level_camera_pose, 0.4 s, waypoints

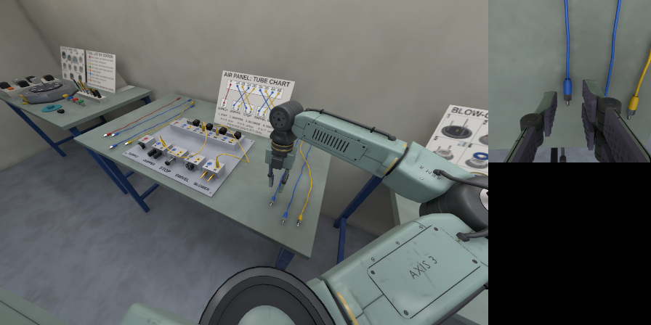R 115 452 362, 1 99 -13, 90 -7 -43, 26. Base. Camera 1354, 0 69 72, 100 0 0
R529613341501599487590493457026 B500500500

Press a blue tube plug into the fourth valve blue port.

R528629339502599486590493457026
